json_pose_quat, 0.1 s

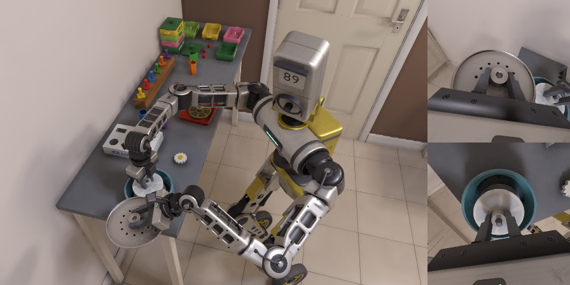R 547 -109 109, 0 0 -100, -81 -59 0, 29. L 625 63 180, 77 -36 -53, -42 -91 0, 35. Base. Camera 613 613 1044, -28 -62 -73, -91 42 0
{"right": {"position": [0.547, -0.109, 0.109], "rotation": [0.001, -0.890, 0.455, 0.000], "gripper": 0.029}, "left": {"position": [0.625, 0.063, 0.180], "rotation": [0.106, 0.854, -0.187, 0.474], "gripper": 0.035}, "base": [0.000, 0.000, 0.000]}

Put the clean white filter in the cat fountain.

{"right": {"position": [0.547, -0.108, 0.083], "gripper": 0.026}, "left": {"position": [0.625, 0.063, 0.181], "gripper": 0.025}}
